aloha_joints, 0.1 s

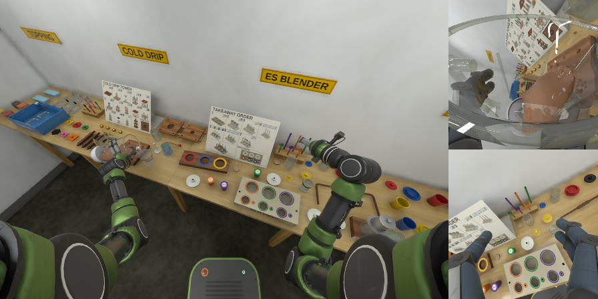R joints 29 3 139 43 -86 109, 527 -362 365, 63 -25 -73, -59 -77 -25, 105, tips 0 -62 146, 12 61 146, -12 61 146. L joints 34 20 70 17 -48 -7, 702 587 166, 88 45 -12, 0 -25 -97, 109, tips 0 69 146, 12 -58 147, -12 -57 147. Torso joints 676. Base. Head 0 52. Camera 111 3 895, 62 0 -79, 0 -100 0
[0.589, 0.349, 1.228, 0.297, -0.845, -0.119, 0.87, 0.000, 0.069, 0.146, 0.012, -0.058, 0.147, -0.012, -0.057, 0.147, 0.500, 0.048, 2.429, 0.751, -1.508, 1.902, 0.84, 0.000, -0.062, 0.146, 0.012, 0.061, 0.146, -0.012, 0.061, 0.146, 0.676, 0.000, 0.000, 0.000, -0.001, 0.901]

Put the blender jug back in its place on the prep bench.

[0.571, 0.333, 1.253, 0.218, -0.816, -0.105, 0.75, 0.000, 0.030, 0.151, 0.012, -0.019, 0.145, -0.012, -0.022, 0.145, 0.504, 0.047, 2.430, 0.754, -1.508, 1.900, 0.84, 0.000, -0.062, 0.146, 0.012, 0.061, 0.146, -0.012, 0.061, 0.146, 0.677, 0.000, 0.000, 0.000, -0.001, 0.901]
